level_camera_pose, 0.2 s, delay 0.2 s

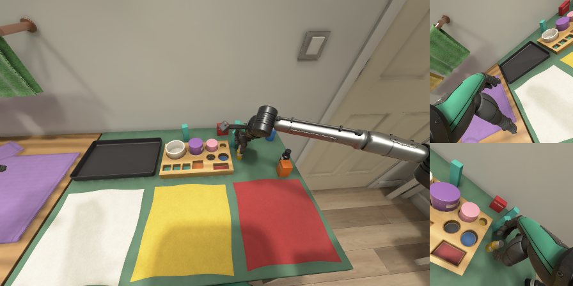R 105 434 428, 0 100 0, -9 0 100, 33, tips 15 23 124, 24 71 126, 7 72 125, -10 40 66, -21 39 59. L -453 273 142, -1 100 -1, 9 -1 -100, 96, tips 15 12 123, 21 -106 124, 4 -106 125, -13 -107 122, -28 -104 102. Base. Head -5 36. Camera 1282, 1 70 72, 100 -1 0
R526609357500600500491500600033t500500500i500500500m500500500r500500500l500500500 L387568286499600499509499400096t500500500i500500500m500500500r500500500l500500500 B500500500 E500500

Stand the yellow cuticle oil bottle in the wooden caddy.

R526609357500600500491500600028t500505501i500496500m500495501r500500501l500500501
